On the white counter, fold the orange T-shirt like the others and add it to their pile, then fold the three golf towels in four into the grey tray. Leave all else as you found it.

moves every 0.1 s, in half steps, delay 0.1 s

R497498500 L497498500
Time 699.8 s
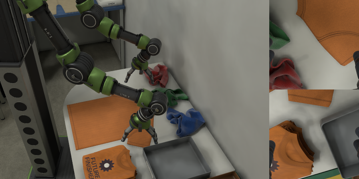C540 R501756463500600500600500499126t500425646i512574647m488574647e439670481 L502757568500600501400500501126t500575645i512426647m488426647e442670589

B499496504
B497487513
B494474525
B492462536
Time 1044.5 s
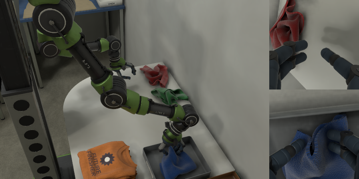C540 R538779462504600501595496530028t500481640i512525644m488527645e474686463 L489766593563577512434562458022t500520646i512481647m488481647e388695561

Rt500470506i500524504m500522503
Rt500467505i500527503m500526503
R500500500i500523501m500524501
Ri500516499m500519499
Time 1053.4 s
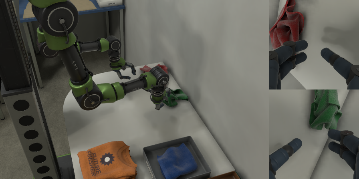C540 R534758532533575557539434564043t500470645i512530646m488531646e447694469 L489766593563577512434562458022t500520646i512481647m488481647e388695561

R499506583513472493500t500505499i500496499m500496499
R504506571513472493500t500514497i500489498m500489498
R504508561513474493500t500502500i500499500m500499500
R505512549511480496500t500508498i500492499m500492499
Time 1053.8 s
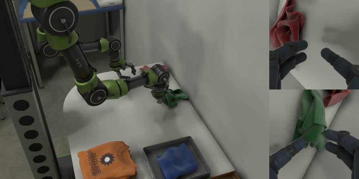C540 R534759546526569568526428564025t500480643i512522645m488523645e452693473 L489766593563577512434562458022t500520646i512481647m488481647e388695561

R505516542508486496500t500492503i500504502m500504502
R505524536t500493502
R506528532504494498500
R505532526503494500500
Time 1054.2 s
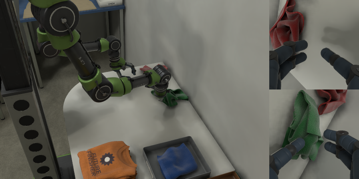C540 R535762554522565572519424563033t500475645i512524647m488525647e457691477 L489766593563577512434562458022t500520646i512481647m488481647e388695561

R504530521
R502528514503496500500
R503522510
R501516506501498498500
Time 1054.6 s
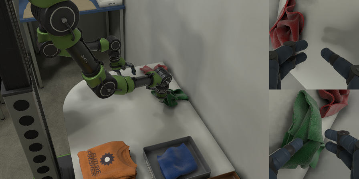C540 R536767558520564574517423562035t500473645i512525647m488526647e461689480 L489766593563577512434562458022t500520646i512481647m488481647e388695561

R502510504
hold
R500502500
hold
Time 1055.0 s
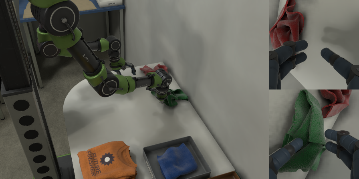C540 R537769558519564574516423562035t500473645i512525647m488526647e462688482 L489766593563577512434562458022t500520646i512481647m488481647e388695561

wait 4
R499498502
R500498507
R502498514
R503500520
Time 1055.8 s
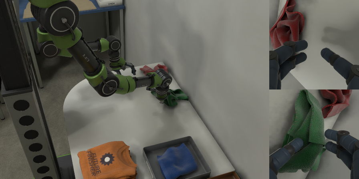C540 R537770559519564574516423562035t500473645i512525647m488526647e463688482 L489766593563577512434562458022t500520646i512481647m488481647e388695561

R505500524
R505500524
R505498519
R502498514
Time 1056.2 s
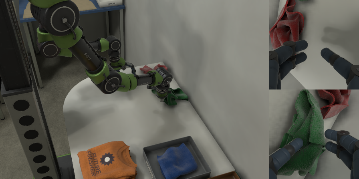C540 R537770562519564574516423562036t500473645i512525647m488526647e465686485 L489766593563577512434562458022t500520646i512481647m488481647e388695561

R501498508
hold
hold
Ri500499500m500499500
